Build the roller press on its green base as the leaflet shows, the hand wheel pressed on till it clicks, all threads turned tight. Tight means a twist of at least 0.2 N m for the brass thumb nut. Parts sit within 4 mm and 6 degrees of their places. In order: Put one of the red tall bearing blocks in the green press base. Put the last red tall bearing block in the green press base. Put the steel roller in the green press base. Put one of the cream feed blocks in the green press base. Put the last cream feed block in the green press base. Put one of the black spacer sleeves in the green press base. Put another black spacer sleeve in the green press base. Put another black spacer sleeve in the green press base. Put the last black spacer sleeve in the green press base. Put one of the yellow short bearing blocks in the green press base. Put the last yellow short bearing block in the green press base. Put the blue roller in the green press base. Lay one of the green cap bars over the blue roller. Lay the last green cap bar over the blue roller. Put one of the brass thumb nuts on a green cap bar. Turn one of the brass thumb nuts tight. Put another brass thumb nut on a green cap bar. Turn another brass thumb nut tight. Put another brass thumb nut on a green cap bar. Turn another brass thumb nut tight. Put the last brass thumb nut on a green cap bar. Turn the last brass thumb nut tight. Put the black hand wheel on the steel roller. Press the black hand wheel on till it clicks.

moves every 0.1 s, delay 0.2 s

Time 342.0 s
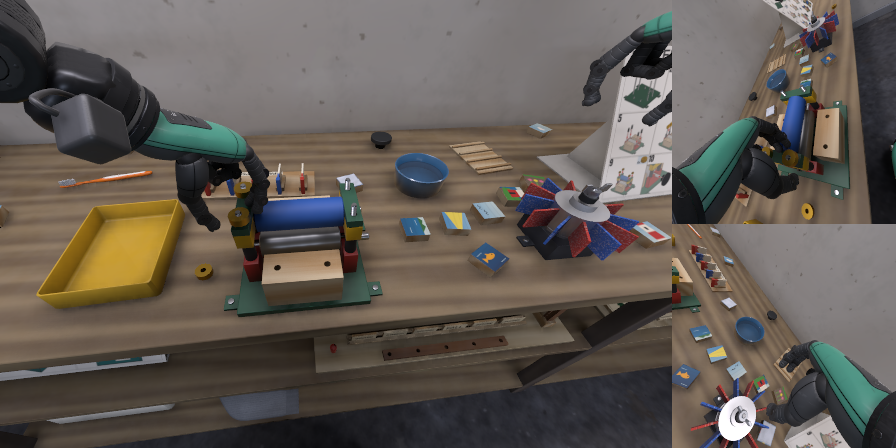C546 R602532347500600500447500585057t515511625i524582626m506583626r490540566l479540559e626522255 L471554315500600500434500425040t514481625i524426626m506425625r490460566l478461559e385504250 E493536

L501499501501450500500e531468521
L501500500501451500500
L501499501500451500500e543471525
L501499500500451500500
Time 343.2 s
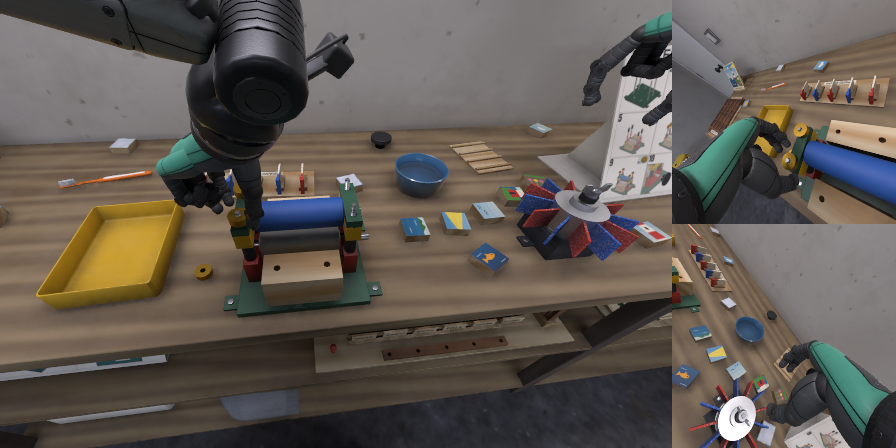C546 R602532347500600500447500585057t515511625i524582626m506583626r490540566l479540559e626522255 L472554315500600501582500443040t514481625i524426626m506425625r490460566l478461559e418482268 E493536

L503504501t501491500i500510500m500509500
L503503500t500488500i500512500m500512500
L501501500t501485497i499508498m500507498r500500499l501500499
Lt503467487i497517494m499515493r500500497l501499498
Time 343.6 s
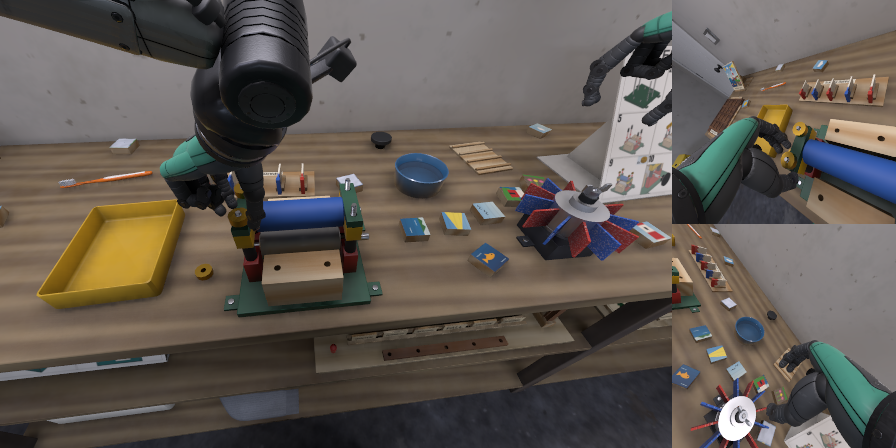C546 R601532347500600500447500585057t515511625i524582626m506583626r490540566l479540559e626522255 L472555315500600500582500443033t515477625i524430626m506429625r490460566l478461559e419482269 E493536

Lt505463482i497520492m499519491l501500497
Lt506459477i497523491m499521490r500500497l501500497
Lt505458476i496523490m500522489r500500497l500500498
Lt501464479i495517492r500500497l500500498
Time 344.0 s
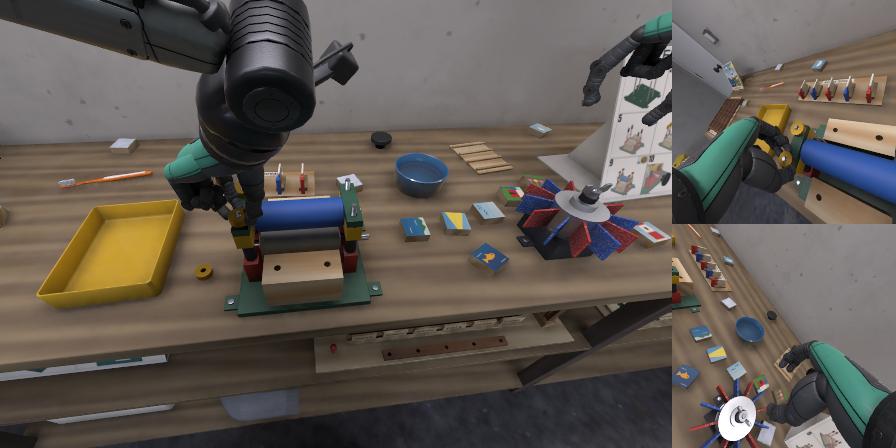C546 R601532347500600500447500585057t515511625i524582626m506583626r490540566l479540559e626522255 L473555315500600500582500443017t516467624i524437625m505434625r490460563l479461558e419483269 E493536

Lt498470483i495512494m501521490r500500497l500500498
Lt496473487i497511496m499517493r500500497l501499498
L499499498499502500500t495477490i498509497m499515494l501499498
L498499497499511500500t495480491i498508497m500514494r500499498l500499498
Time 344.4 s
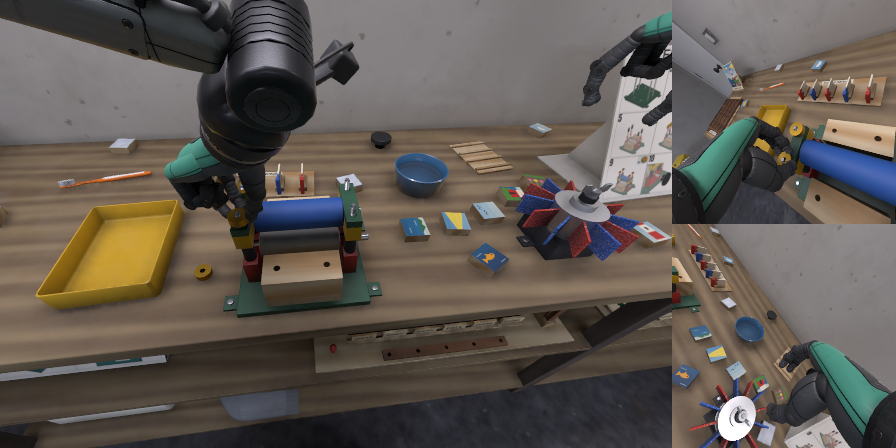C546 R601532347500600500447500585057t515511625i524582626m506583626r490540566l479540559e626522254 L473555315500600501582500443012t520464622i524441624m506433625r490460560l479461555e419483269 E493536

L498499497500523500500t494483493i498506498m501513495
L497499498500536500500t493485494i498505498m501512495r499499498l500499499e469505483
L497499498500545500500i498506498m500514494r499499499l500499499
L496499499500548500500t493481492i498507497m500515493
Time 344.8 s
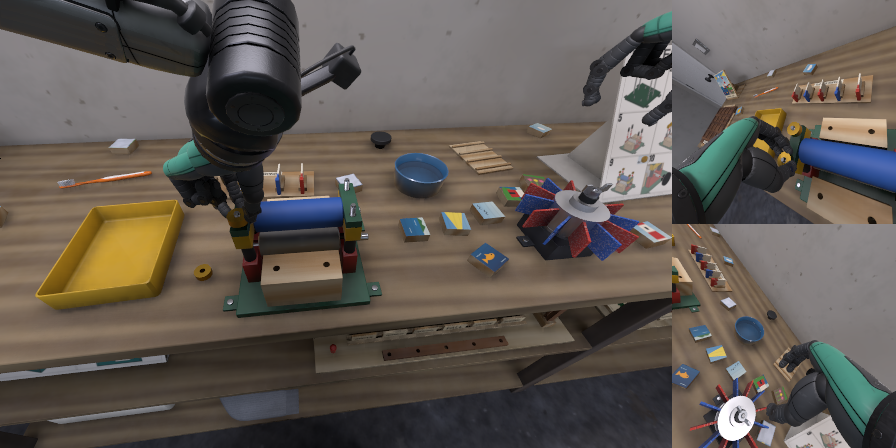C546 R601532347500600500447500585057t515511625i524582626m506583626r490540566l479540559e626522254 L473555315500600500576500435012t520464622i524440624m505433625r490459558l479460552e415483267 E493536

L496500499499549501500t492479491m500515493r500498499l500499499e455524475
L495500499499550501500t491477490i499508497m500515494e458526473
L494500498500550500500t497474487i499511496e463529474
L493500499500549500500t496476488i499511496m500515494e468531478
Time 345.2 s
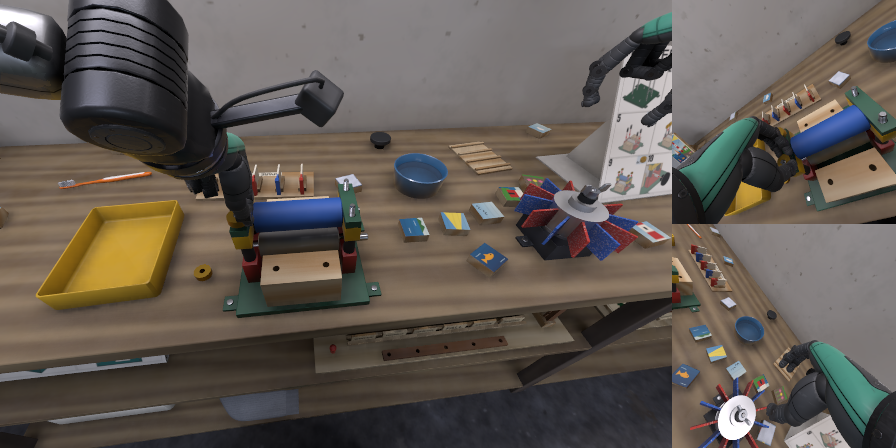C546 R601533347500600500447500585057t515511625i524582626m506583626r490540566l479540559e626523255 L473556315500600500525500403010t522464622i523441624m505436624r490458557l478459551e399490259 E493536

L493501500499549500500t494482491m500515494e476528484
L494502500499550500500t493492496i498509497m500513495e484526492
L495502500499549499500t491498500i498506498m500509497e490523500
L494502499500542499500t490505503i499504499m501504499e496520506
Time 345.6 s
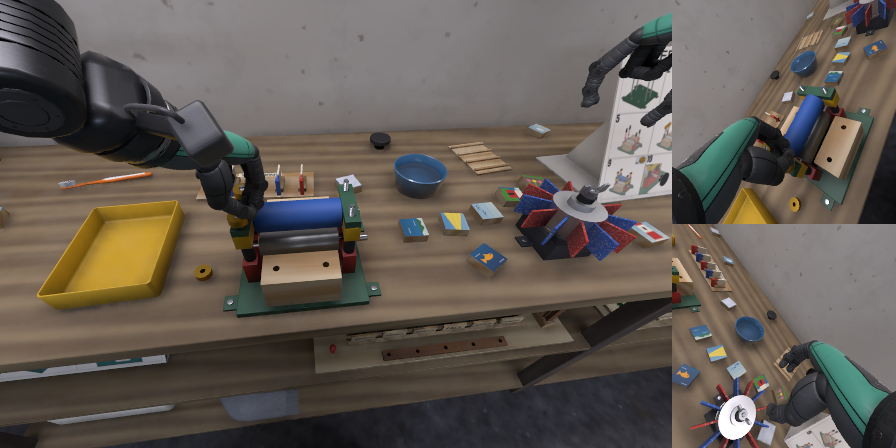C546 R601533348500600500447500585057t515511625i524582626m506583626r490540566l479540559e626523255 L473555315499600499449499414000t527448617i524444623m505439623r490457556l478458551e387501252 E493536

L494501499500533499500t490509505i500503500m501501501e500513508
L495502499500519499500t490513506i500503500m501499501
Lt490515506i500503499m500499500
Lt490517507i500502499m500499500r500500501l500501501
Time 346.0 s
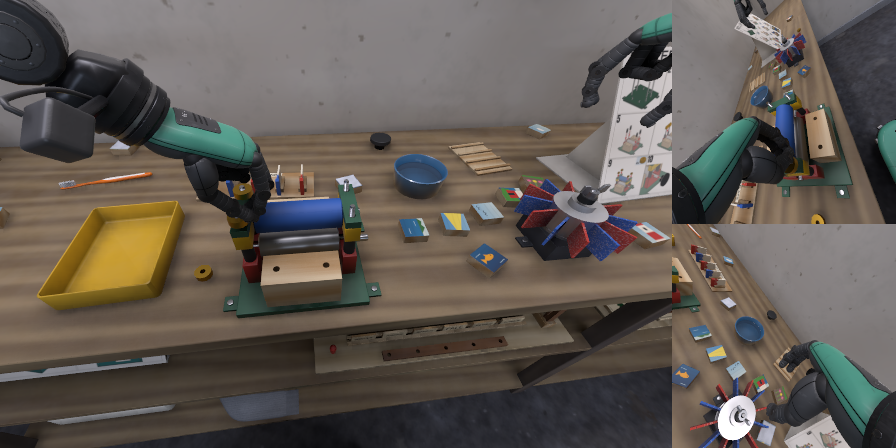C546 R601533348500600500447500585057t515511625i524582626m506583626r490540566l479540559e626523255 L473555316500600501410500456000t526446616i523440625m506442624r490457556l478458551e385508254 E493536

Lt490516507i500504499m500501500r500501502l501501502
Lt491516507i500503499
L495501500t491520507i500499500m500498500r500501502
L494499501499500501500t491527508i500493501m500492501r500500504l501502503
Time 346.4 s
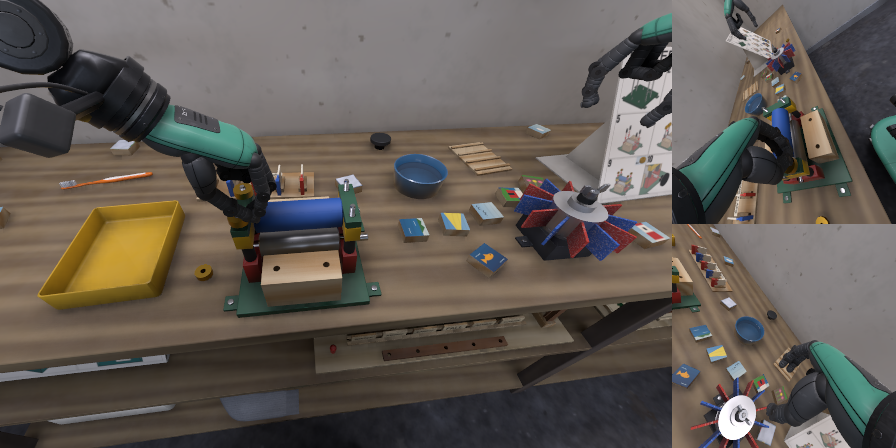C546 R601533348500600500447500585057t515511625i524582626m506583626r490540566l479540559e626523255 L473555315501600501407501462000t524447616i524439625m506439625r490457557l478459552e385509255 E493536

L494498501t491532507i500489500m500488500r500503505l500502505
L496499500t493530506i500490500l500501504
Lt493527504r500502504l500500502
Lt497512501r500500502l500500502
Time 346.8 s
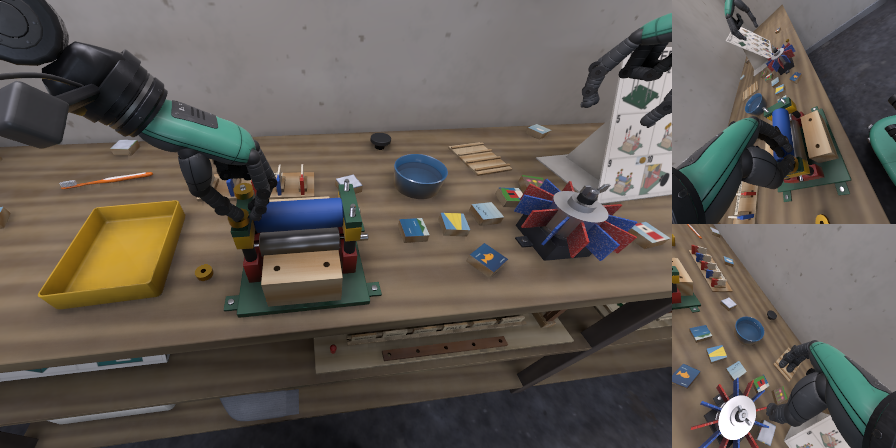C546 R601533348500600500447500585057t515511625i524582626m506583626r490540566l479540559e626523255 L473553315500600500407500462013t520460621i524433626m506432625r490459561l479461555e386508255 E493536

Lt500501500
Lt501496500r500499501l500500502
L500499500501494500500t501496500r500499501
L500499500501486500500
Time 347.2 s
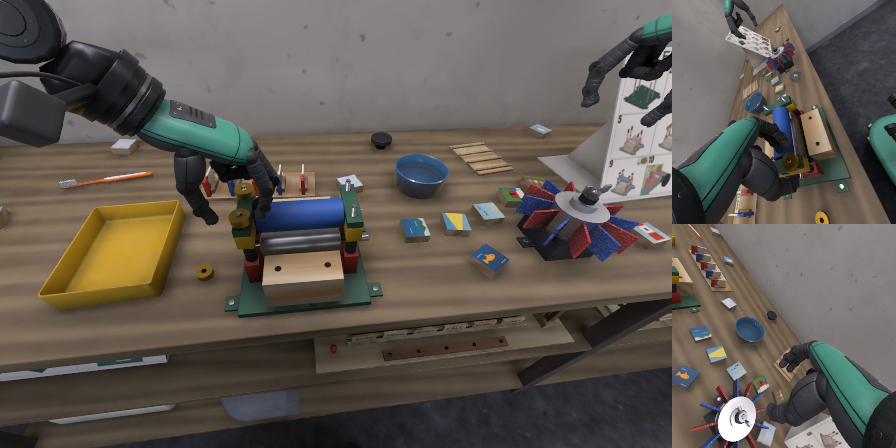C546 R601533348500600500447500585057t515511625i524582626m506583626r490540566l479540559e626523255 L472554315500600500407500462042t514484624i524427626m506427625r490461565l478461558e386508254 E493536

L500499500500479500500
L500499500500476500500
L500500500501477500500e501488493
L500500500501481500500
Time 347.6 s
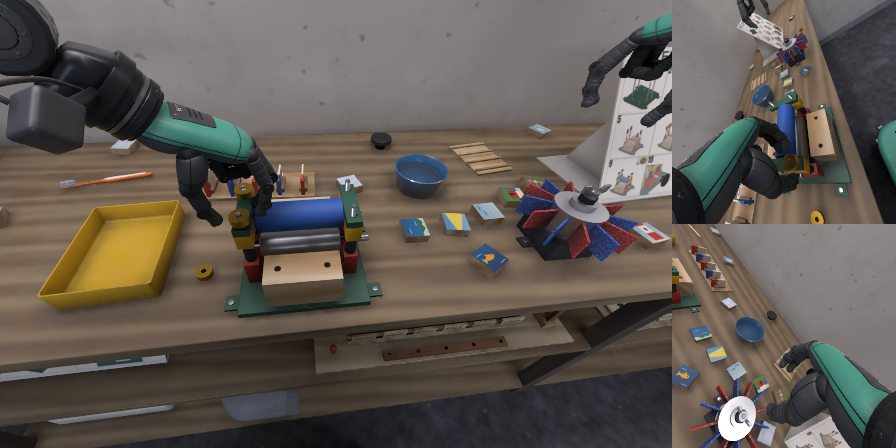C546 R601533348500600500447500585057t515511625i524582626m506583626r490540566l479540559e626523255 L472554315500600500413500451038t515480624i524427626m506427625r490460566l478461560e385507252 E493536

L500501500500489500500
L500503500
L500504499
L500504499
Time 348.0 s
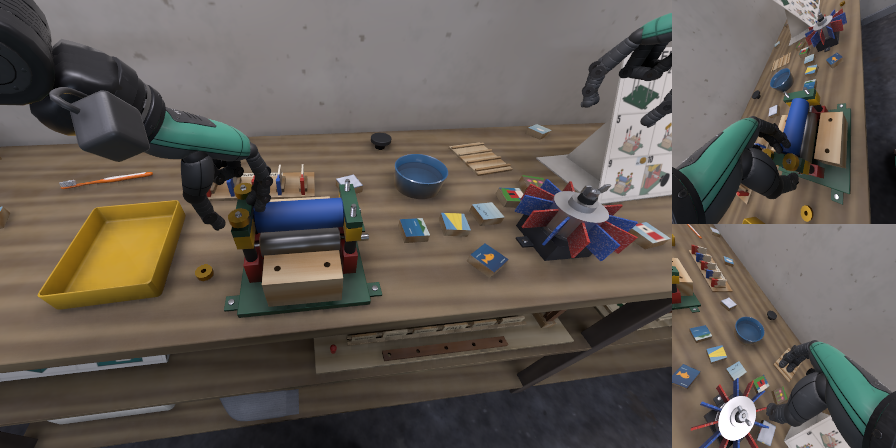C546 R601533348500600500447500585057t515511625i524582626m506583626r490540566l479540559e626523255 L472554315500600500432500427038t515480624i524427626m506427625r490460566l478461560e386503251 E493536

hold
hold
hold
L500498499t500494500i500506500m500505501
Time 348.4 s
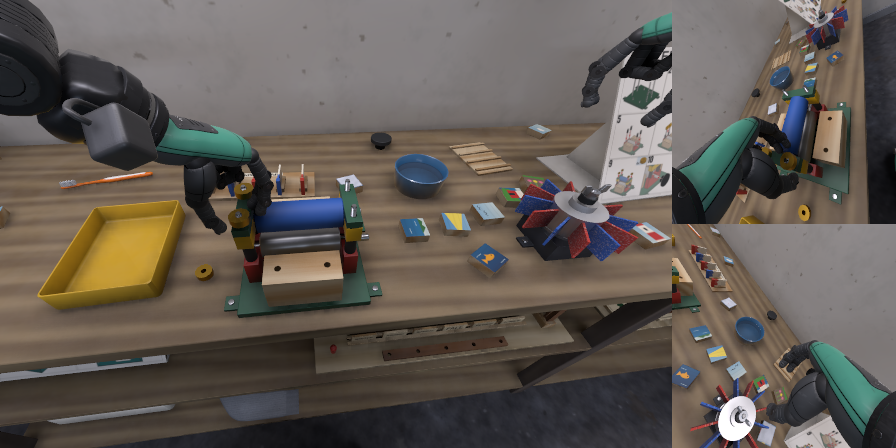C546 R601533348500600500447500585057t515511625i524582626m506583626r490540566l479540559e626523255 L472555315500600500432500427038t515480624i524427626m506427625r490460566l478461560e386504251 E493536

L499496497t500489500i500511500m500510501
Lt501493499i499504499m500503499
Lt503474492i498513496m500512495r500500498l501500498
Lt500498500i500501500m500501499r500500501l501500500
Lt500497499i500502499m500503499r500500501
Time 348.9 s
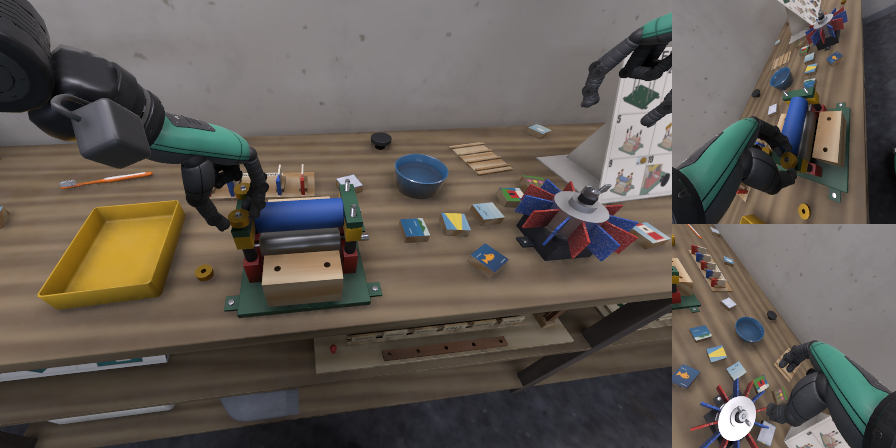C546 R601533348500600500447500585057t515511625i524582626m506583626r490540566l479540559e626523255 L472554314500600500432500427023t515472624i524434626m506433626r490460566l478461560e385504250 E493536

Li500502499r500500499l500500499
Lt500495499i500504499m500504499
hold
L500500500500502500500r500499499l500500499
L500500500500511500500r500499499
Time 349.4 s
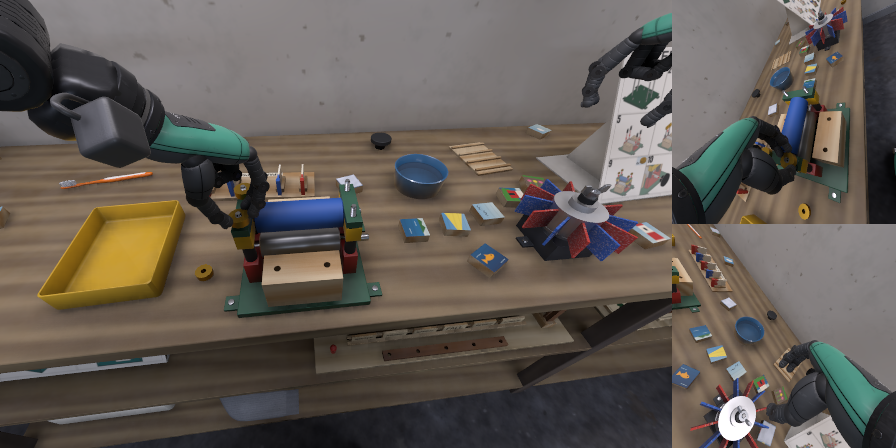C546 R601533348500600500447500585057t515511625i524582626m506583626r490540566l479540559e626523255 L472554314500600500432500427018t516468623i524436625m506434625r490460564l479461558e385504250 E493536

L500501499500521500500t499496499
L500501499499533500500
L500501500499540500500i499502500
L500501500499538499500e506511517
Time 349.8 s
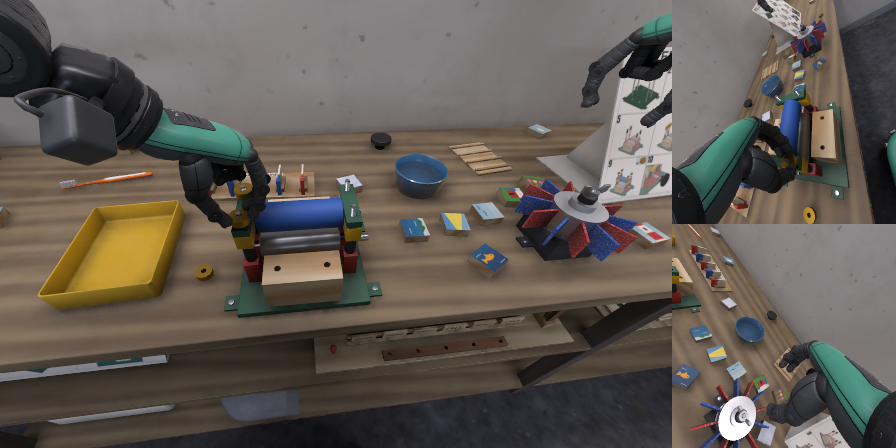C546 R601533348500600500447500585057t515511625i524582626m506583626r490540566l479540559e626523255 L472554314500600500419500442018t517468624i524436625m506435625r490459563l479461557e385505251 E493536

L500502499500530499500
L501502499500518500500
Lm500501500
Lt498496499
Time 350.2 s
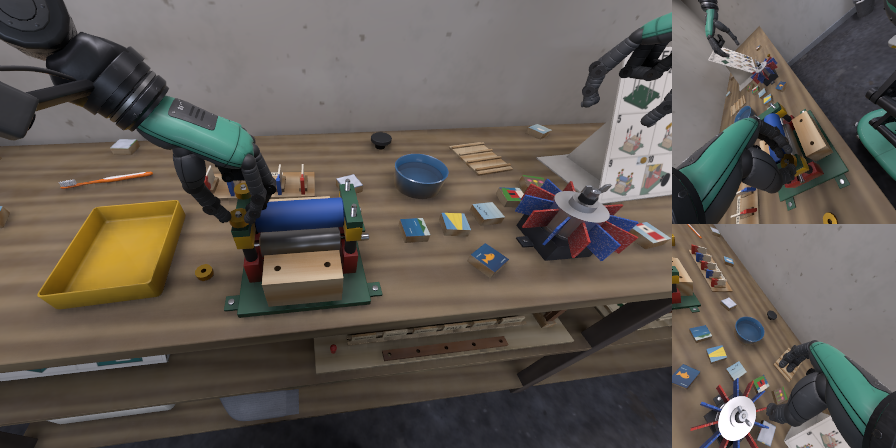C546 R601532348500600500447500585057t515511625i524582626m506583626r490540566l479540559e626523255 L472554315500600501401500485016t517468624i523438625m506437624r490459563l479461557e387510257 E493536

hold
Lt498497499
Lt499499500
Lt500501500i500499500m500499500
Lt500501500i500498500m500498500
Lt500502500i500497500m500497500
Lt499503500i500497500m500497500
Lt499506500i500495500m500496500
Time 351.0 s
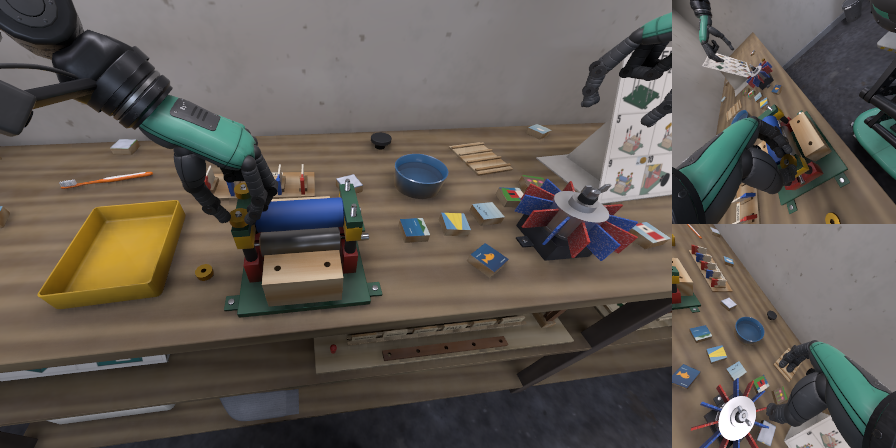C546 R601532348500600500447500585057t515511625i524582626m506583626r490540566l479540559e626523255 L472554315500600500401500488018t517469624i523437625m506435624r490459563l479461557e388510258 E493536

Lt498507501i500495501m500496501r500500502l500500501
Ll500500502
Li501498500
Lr500501501
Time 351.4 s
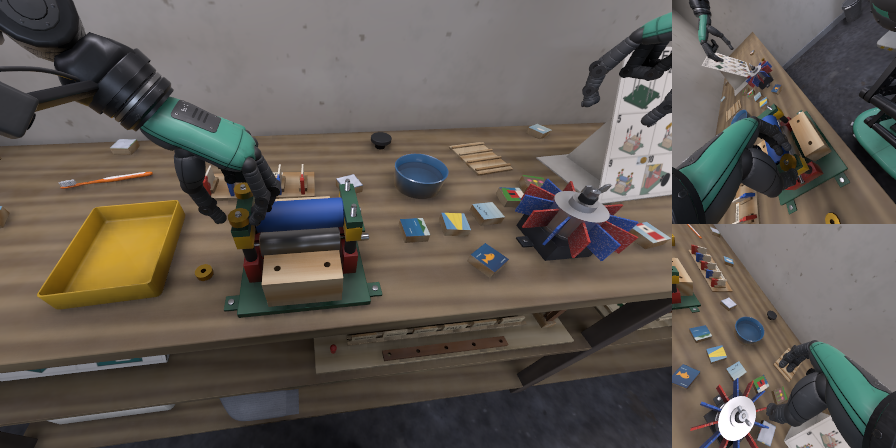C546 R601532348500600500447500585057t515511625i524582626m506583626r490540566l479540559e626523255 L472554314500600500401500488030t516476624i523431625m506431625r490459564l479461558e388510258 E493536

Li500499500
Li500499500m500499500
hold
L499500500t500499500
hold
L500501500
L500502500
L500503500
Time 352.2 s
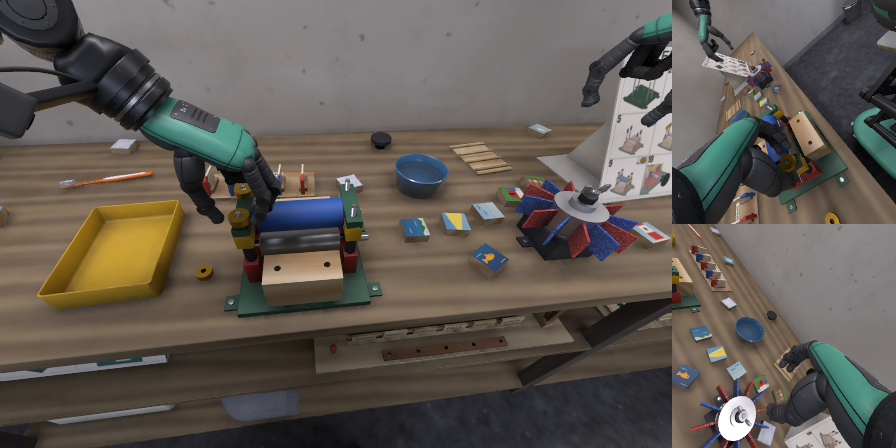C546 R601532348500600500447500585057t515511625i524582626m506583626r490540566l479540559e626523255 L472554315500600500401500488033t515477625i524429625m506429625r490460566l479461559e388510258 E493536

hold
hold
hold
L500500499t500494499i500504500m500504500
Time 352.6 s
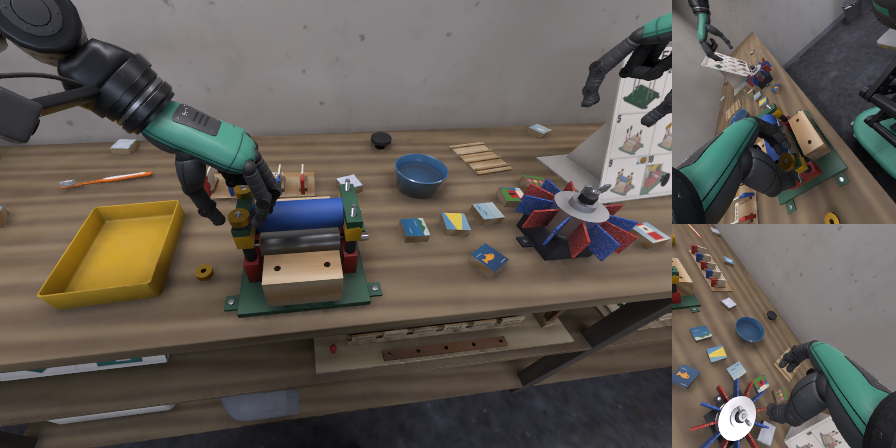C546 R601532348500600500447500585057t515511625i524582626m506583626r490540566l479540559e626523255 L472555315500600500401500488033t515477625i524429625m506429625r490460566l479461559e387511258 E493536

L499500499
Lt500495500i500504500m500504500
L499500500t500497500i500505500m500504500
Lt500497500m500504500
Lt500501500i500499500m501500500
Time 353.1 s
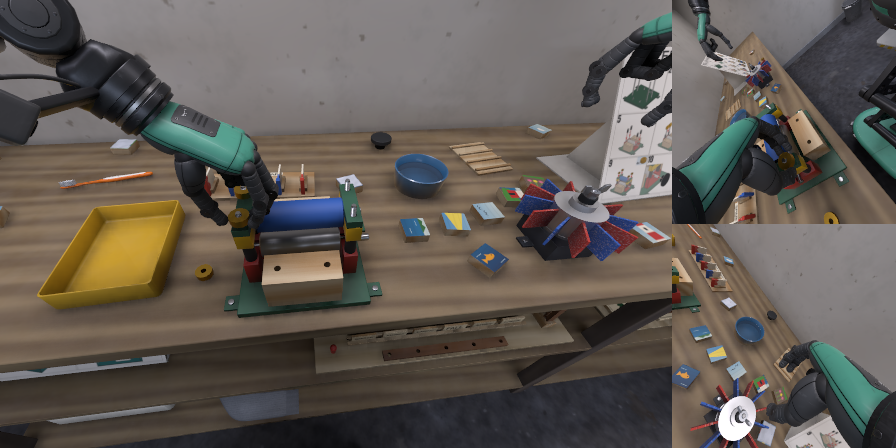C546 R601532348500600500447500585057t515511625i524582626m506583626r490540566l479540559e626523255 L472555314500600500401500488025t515472624i524433625m506433625r490460566l479461559e387511258 E493536

L500500500t501481493i499508497m500509496r500499499l500500499
L500500500500502500500t504464484i497516494m499517492r500500497l501500497
L500500500500509500500t505457476i497521491m499522489
L500499500500519500500t504461479i497518492m499520490r500500497
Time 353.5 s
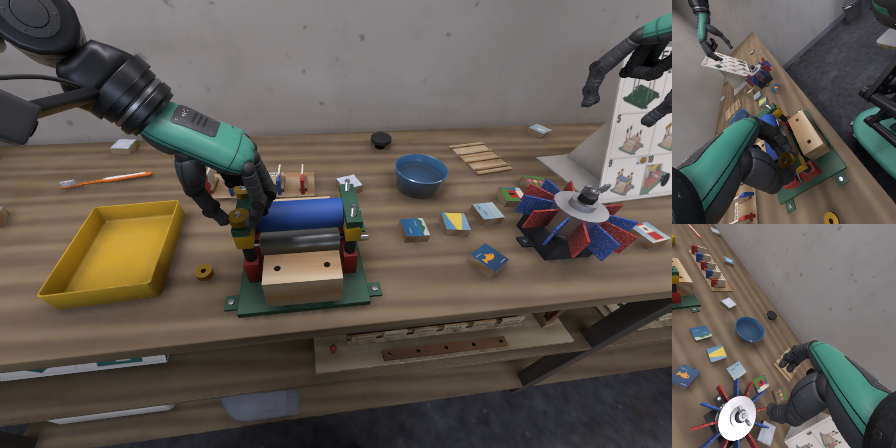C546 R601532348500600500447500585057t515511625i524582626m506583626r490540566l479540559e626523255 L472556314500600500401500488017t516468623i524438624m506435625r490460565l478461559e387511258 E493536

L501499500499529500500t503466484i498517494m499519492r500500497l500500498e512501519
L501499499499535500500t501465482i497519493m498520491l500500498
L501499499500533500500t500463481r499500497l500499498
L501499499500526499500t497465482i498516493m501517492r499500497l501499498
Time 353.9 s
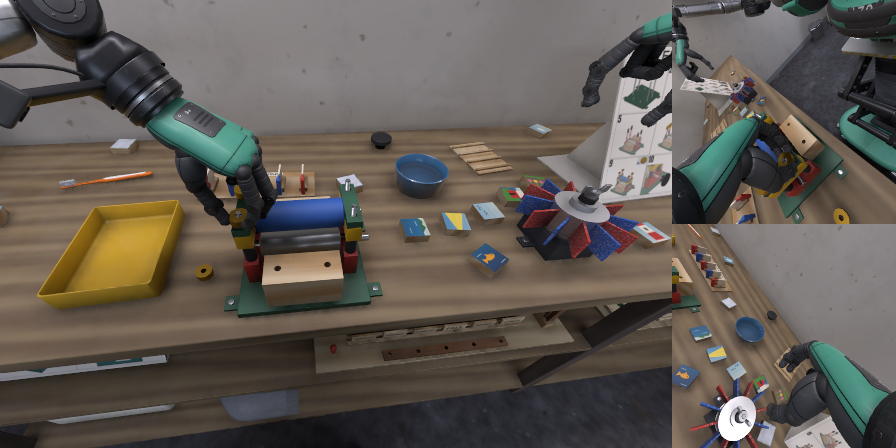C546 R602532348500600500447500585057t515511625i524582626m506583626r490540566l479540559e626523255 L472556315500600500401500512015t520467623i523437624m505436624r491460562l479461556e390512262 E493536

L501499499500515500500t493471487i499514495m503513494l500499498
Lt489478490i499511496m503511495r500499498l500499498
Lt487482492i498508497m502509496
Lt485485494i498505498m501507497r500499499l500499498
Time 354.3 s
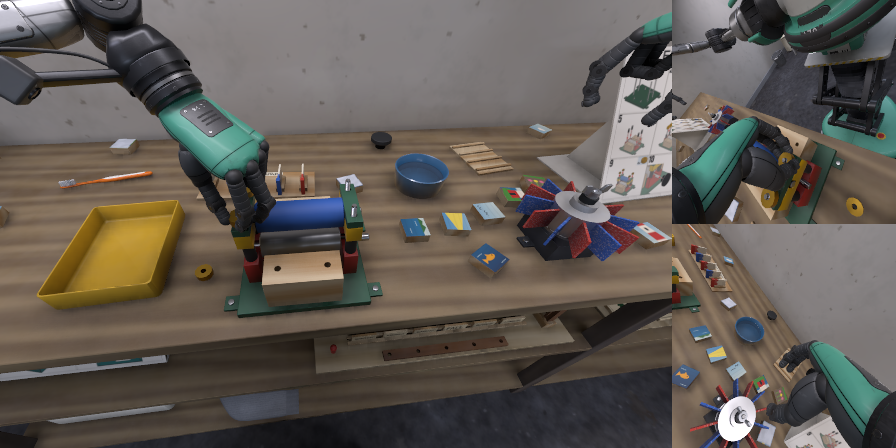C546 R602532347500600500447500585057t515511625i524582626m506583626r490540566l479540559e626522254 L472556315500600500412500547011t525464623i524440624m504438624r490460558l479459553e396514269 E493536

R502500499t500502500i500498500m500497500 Lt493491497i499503499m501505498l500499499
R509504498500502500500t500505500i500495500m500495500 Lt497496499i500501500m501502499l500500501
R518510496500505500500m500495500 Lt502499499i501499500m500501499r500500501l500501501
R532517494500508500500t500504500i500495500m500495500 Lt502500499i501498500m499500499
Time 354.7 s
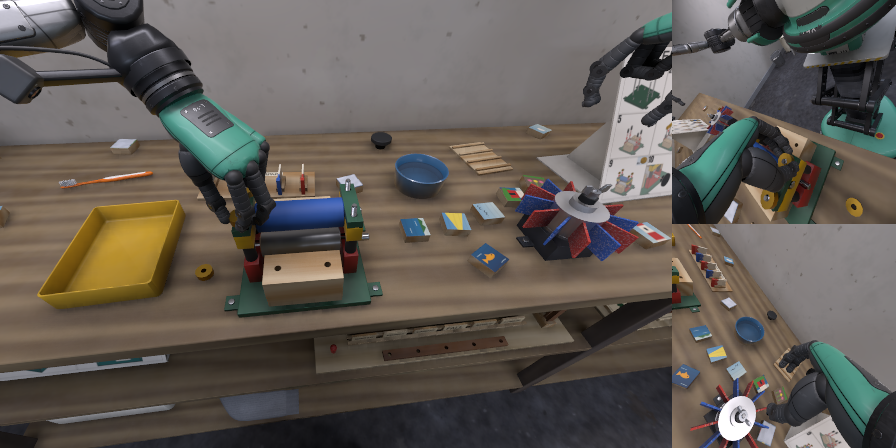C546 R602532348500600500447500585056t515511625i524582626m506583626r490540566l479540559e627523255 L472556314500600500412500547014t522466623i523440624m505436625r490459557l478458551e396513269 E493536

R543522492500511500500t500504500i500496500m500496500 Lt502500499i500497500
R550526490500513500500t500508499i500496499m500496499r500500499 Lt500501500i500497500m499499500
R552527489500514500500t500501500i500499500m500499500r500500501 L500498499t498506501i500494501m500494501r500501501l501500501
R552527490500513500500t500506499i500497499m500496499r500500499 L500489499t494512501i500491501m501491501r500500503
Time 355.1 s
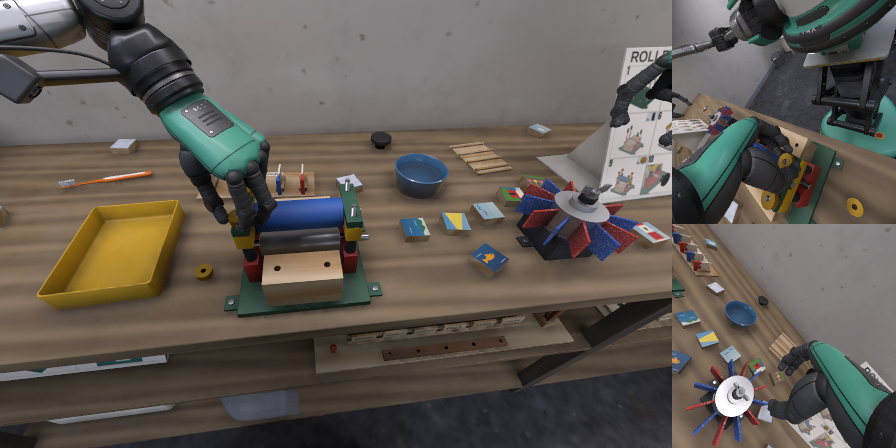C546 R613539345500600500456500590045t515516625i524576626m506576626r490540566l479540559e628525248 L472555314500600500412500547017t525468623i524438624m505435624r490459558l478459552e396513269 E493536

R552527490500513500500t500498500i500501500m500501500r500500501 L500478500t492511501r500500504l501501505e503490500
R552528490500514500500m500501500e503506486 L500464500t493506500i500495500m501497500r500500503e504484501
R553528489500514499500e501507489 L498455500500498500500m501500500r500500502e503482498
R553527489500514499500 L487458501500487500500t498500500r500500502l500500502e494484487
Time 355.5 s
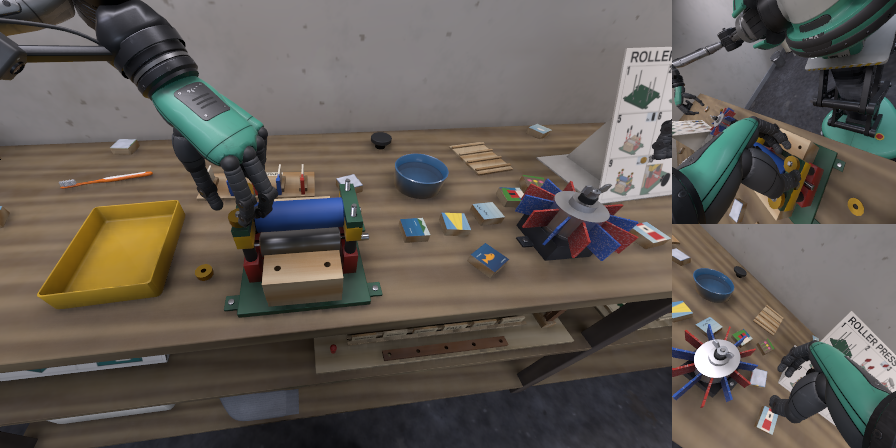C546 R637551341499600500477500597038t515521624i524574625m506574625r490540566l479540559e630527240 L472550314500600500412500547036t518479624i524429625m505427625r490459561l479460555e396512269 E493536

R552527490500513500500 L474467503500475500500r500500502l500500502
R551528489500513500500 L464483503500467500500r500500502
R550526490501513499500 L462493503500464500500r500500502
R549526491500513499500 L463499504500464500500r500500502l500501501
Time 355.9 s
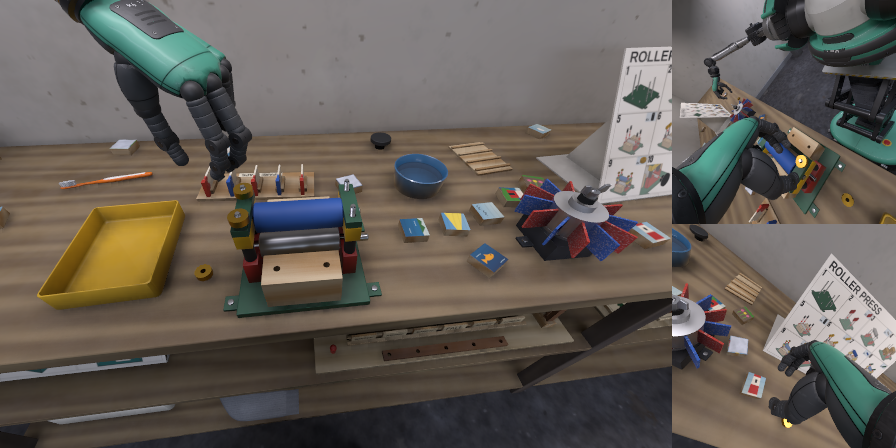C546 R659563337499600500496500600041t515519624i524575625m506575625r490540567l479540559e630529237 L465534315500600500403500525038t515480624i524428625m506427625r490460564l479460558e394506264 E493536

R546524492500512499500 L464499504500464500500e478506462
R535519494500509499500 L463500504500464501500e482504463
R523511496500506499500 L463500503500464501500
R510505498500503499500 L463499503501464501500
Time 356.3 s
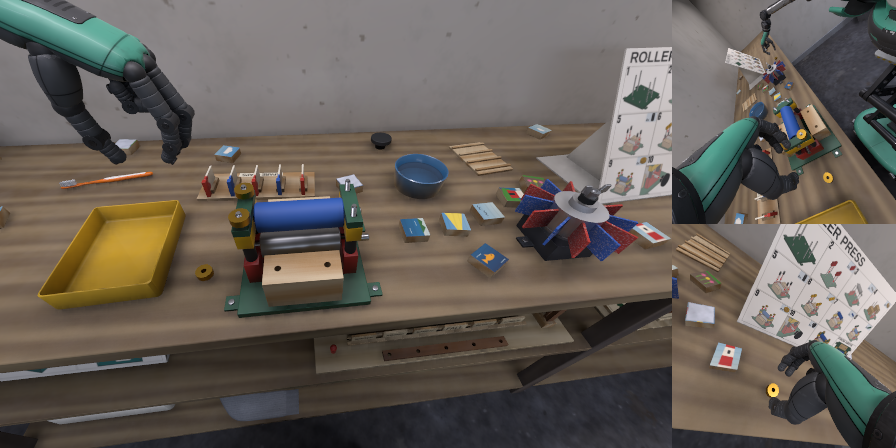C546 R677573333499600500512500599041t515519624i524575625m506575625r490540567l479540559e630529240 L452534317500600500402500480037t515480624i524428625m506427625r490460566l478461560e383508249 E493536

L463499503501463500500
L463499503500463500500
L464501503500464501500
L466508503500467501500
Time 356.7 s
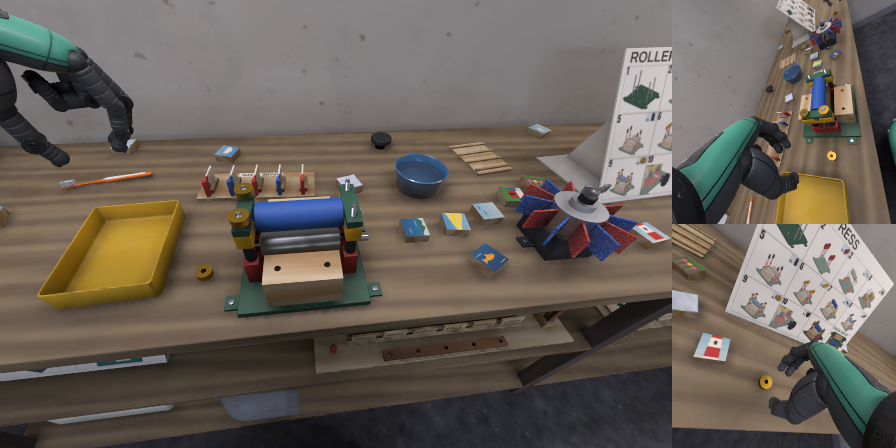C546 R683576332500600500517500598041t515519624i524575625m506575625r490540567l479540559e630529242 L437533318500600500425500434037t515480624i524428625m506427625r490460566l478461560e378512236 E493536

L470518503500471501500
L481523502500482501500
L493523500
L500515500500499500500
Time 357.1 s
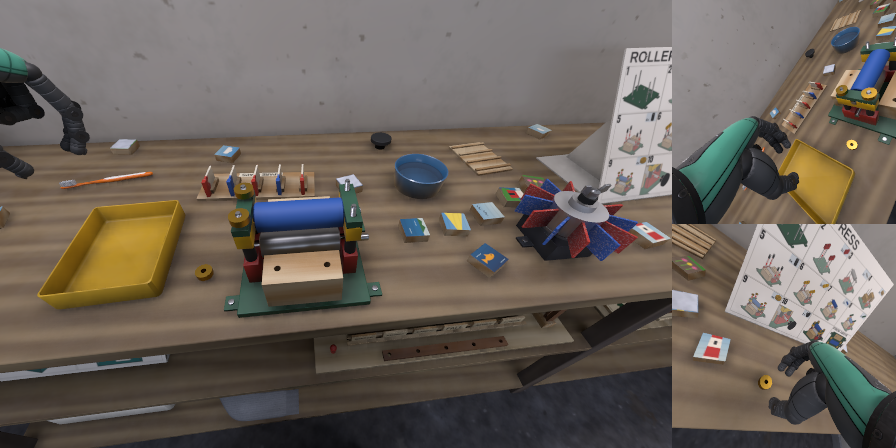C546 R683576332500600500517500598041t515519624i524575625m506575625r490540567l479540559e630529242 L421538320500600500466500406037t515480624i524428625m506427625r490460566l478461560e375517228 E493536

R501500500 L501506500
hold
hold
R498508503
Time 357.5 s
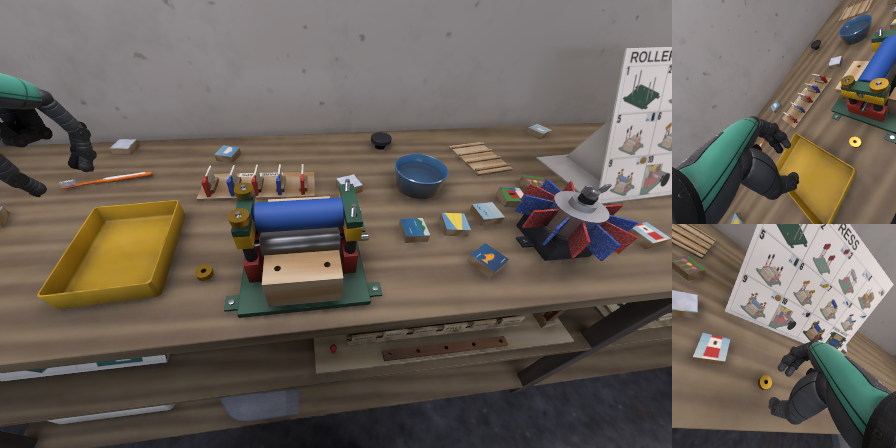C546 R683576332500600500517500598041t515519624i524575625m506575625r490540567l479540559e630529242 L421543320500600500469500405037t515480624i524428625m506427625r490460566l478461560e375520226 E493536

R496516507
R496523508
R497524507
R498523504
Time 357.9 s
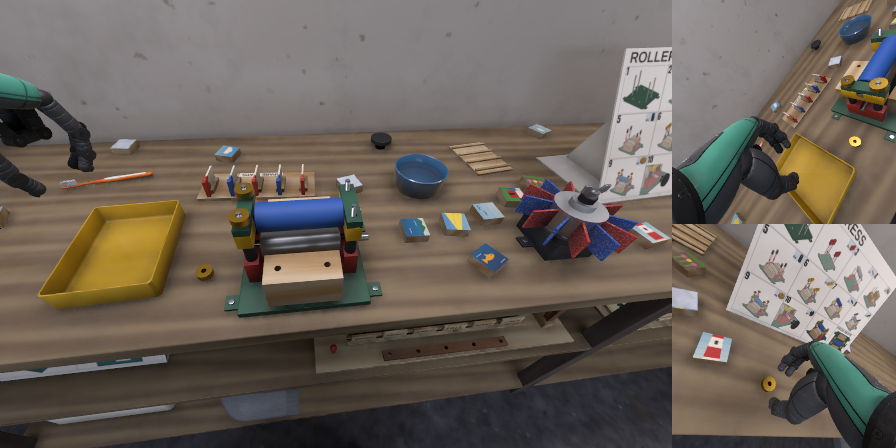C546 R682579333500600500517500598041t515519624i524575625m506575625r490540567l479540559e630529243 L421543320500600500469500405037t515480624i524428625m506427625r490460566l478461560e375520226 E493536

R500518501
R500511499
hold
hold
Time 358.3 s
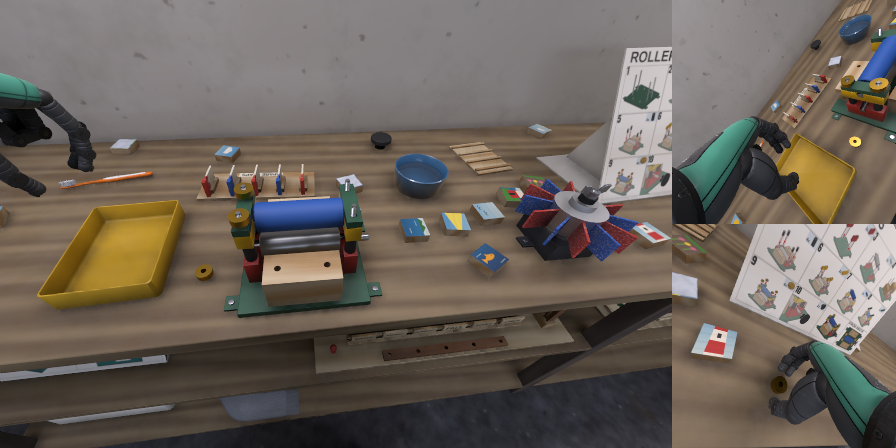C546 R682589335500600500518500598041t515519624i524575625m506575625r490540567l479540559e629530245 L421543320500600500468500405037t515480624i524428625m506427625r490460566l478461560e375520226 E493536

hold
R501501501t500505500i500496500m500495500
R502502502
Ri500496500m500495500
Rt500504500i500496500m500495500
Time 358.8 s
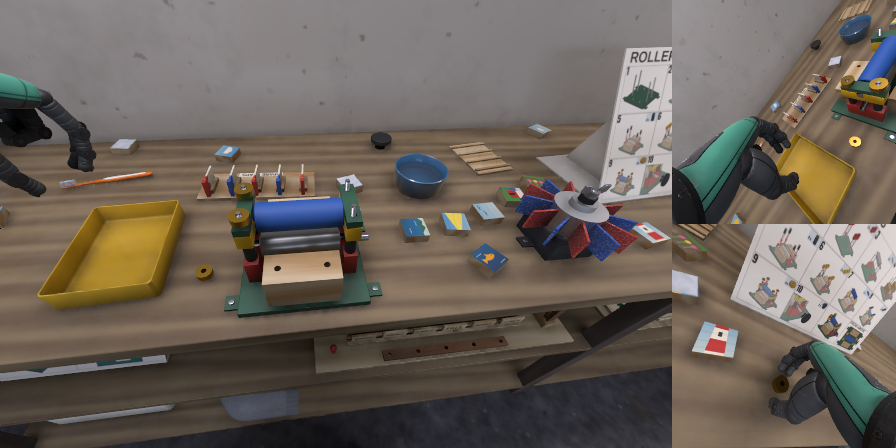C546 R682589335500600500517500598040t515520624i524574625m506574625r490540567l479540559e629530245 L421543320500600500468500405037t515480624i524428625m506427625r490460566l478461560e375520226 E493536

Ri500496500m500495500
Rt500504500i500496500m500495500
Rt500504500i500496500m500495500
Rt500504500i500496500m500495500
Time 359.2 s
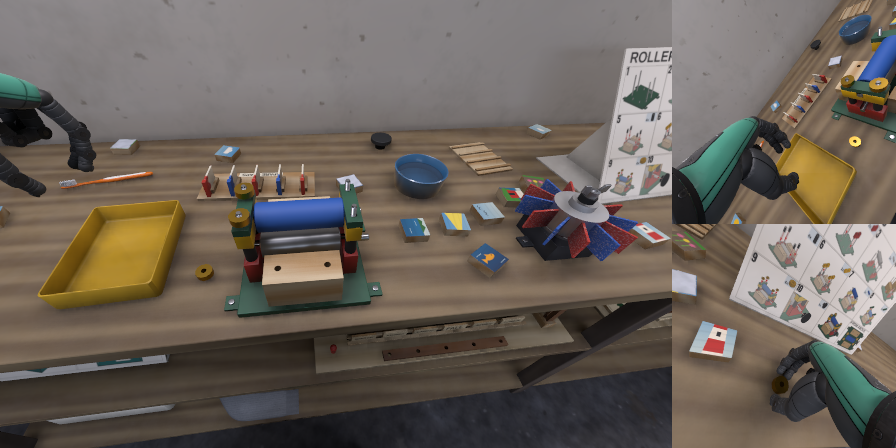C546 R682590335500600500517500598030t515523624i524569625m506568625r490540567l479540559e629530246 L421543320500600500468500405037t515480624i524428625m506427625r490460566l478461560e375520226 E493536

Rt500505500i500496500m500495500
Rt500502500i500496500m500500499
R500501500t500501500i500496501m500501500
Rt500503499i500501500m500499499r500500499
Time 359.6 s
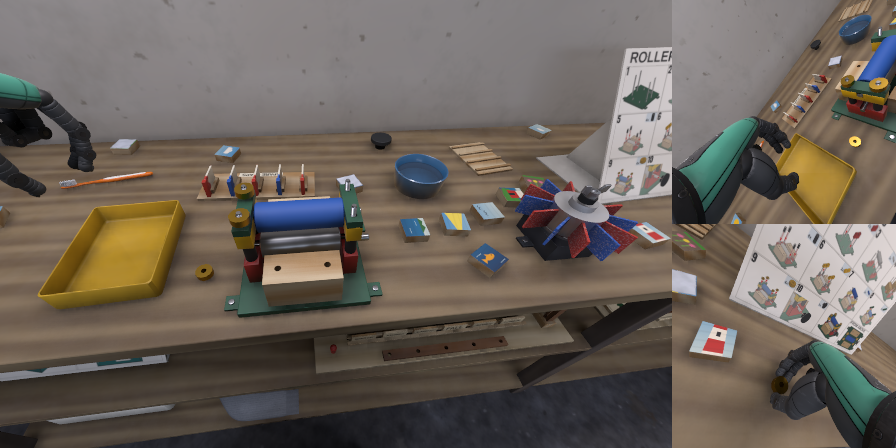C546 R682590335500600500517500598022t515526625i524564625m506562626r490540567l479540559e629530246 L421543320500600500468500405037t515480624i524428625m506427625r490460566l478461560e375520226 E493536

Rt500510498i499498499m500495499
Rt501516496i499495498m500492498r500500497l500500497
Rt501520495i499492497m500491497r500500497
Rt501518495r500500497
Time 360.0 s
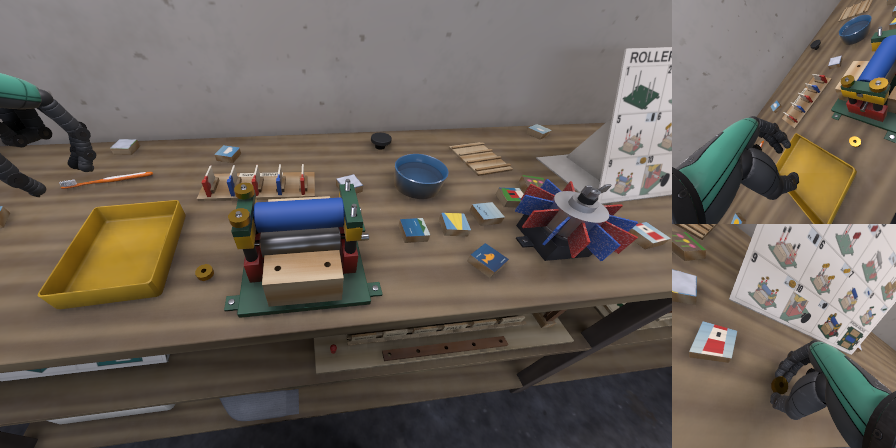C546 R682590335500600500517500598021t515526625i524563625m506562625r490540566l479540559e629530246 L421543320500600500468500405037t515480624i524428625m506427625r490460566l478461560e375520226 E493536

Rt501518495i499491497m499491496r500500497l501501498
R500499500r500500497l501501498
R500489500r500500497l501501498
R498477499t501515496i498493498m500493497r500500497l500500498
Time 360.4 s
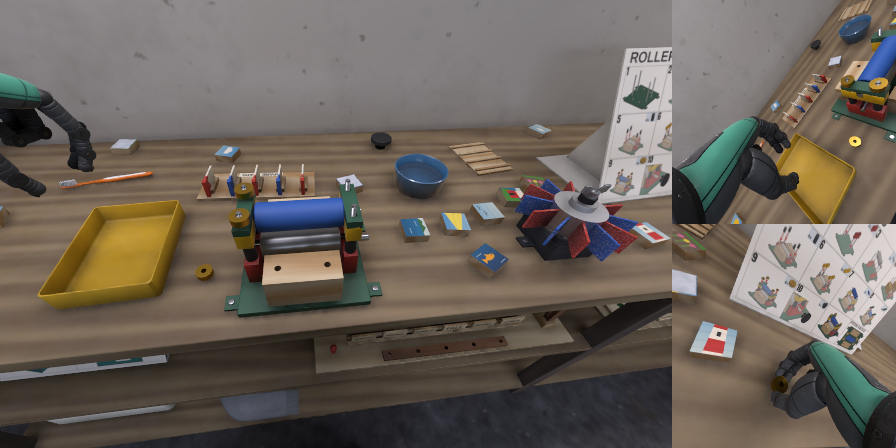C546 R682590335500600500517500598019t515528624i524562625m507561625r490540562l479540556e629530246 L421543320500600500468500405037t515480624i524428625m506427625r490460566l478461560e375520226 E493536

R491465499t501513497i499494499m500494498l500500498
R483457500r500501497l500500498
R473451500500499500500t501514496i499493498l500501498
R464448499500498501500t501515496m500492497
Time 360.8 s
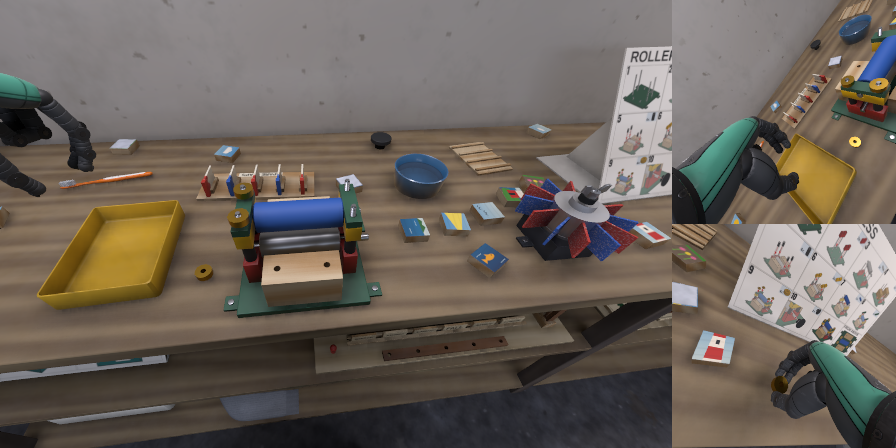C546 R681584335500600500517500598019t515528625i524562625m506561625r490540559l479541554e629529243 L421543320500600500468500405037t515480624i524428625m506427625r490460566l478461560e374520226 E493536

R456450499500497501500t501517495i498491497m500491496r499501499e502501484
R450455499500497500500t501518495e502503488
R443465499500497500500m499491496r500501499e501504489
R438475499500497500500r500502499
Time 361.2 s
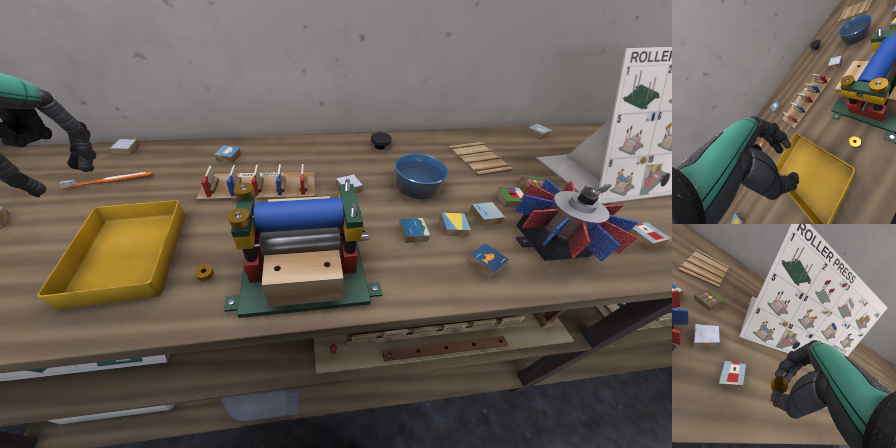C546 R669564335500600500516500599019t516528625i524562625m507561626r490541557l478542551e630528236 L421543320500600500468500405037t515480624i524428625m506427625r490460566l478461560e375520226 E493536

R434486499499496501500
R432493499499496501500
R431498500499496501500
R431498500500496501500
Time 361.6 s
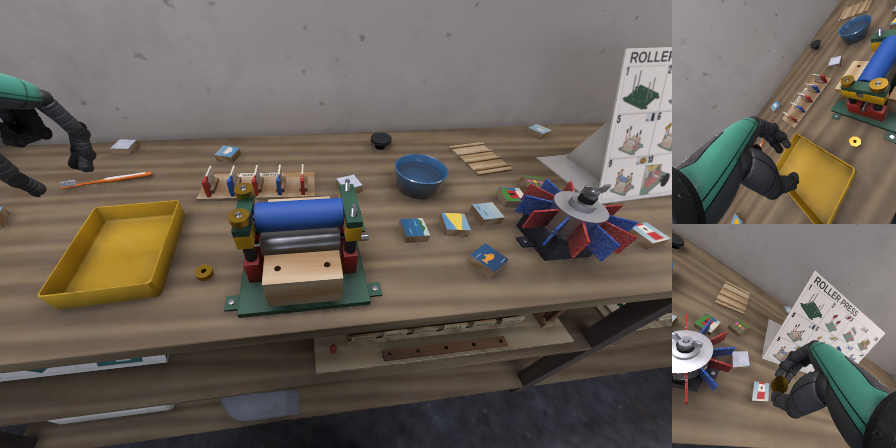C546 R643550335501600501511499599018t515528625i523562625m506561625r490543556l478542551e630530231 L421543320500600500468500405037t515480624i524428625m506427625r490460566l478461560e375520226 E493536

R431498500500496501500
R431498499499497501500
R431497499499496501500
R432497499500496501500
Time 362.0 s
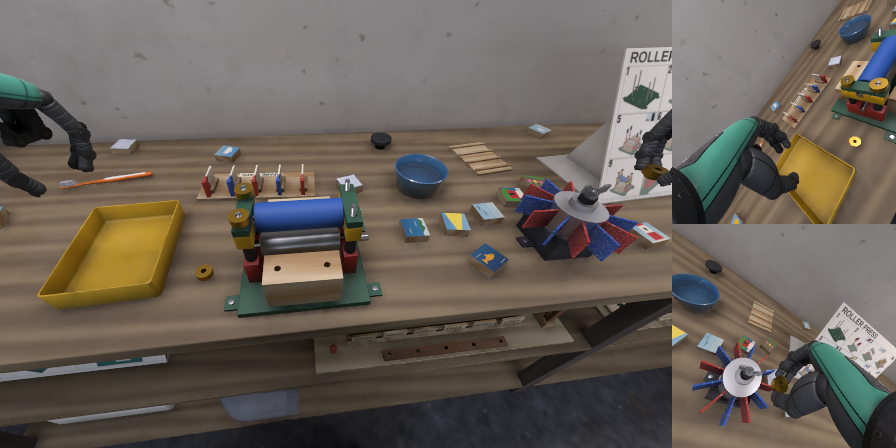C546 R615549334501600501506499600018t515528625i523562625m506561625r490543556l478542551e630529231 L421543320500600500468500405037t515480624i524428625m506427625r490460566l478461560e375520226 E493536

R432497499500496501500
R433497499500497500500
R433497499500497500500
R432497499500496500500e488489544 Le501500500
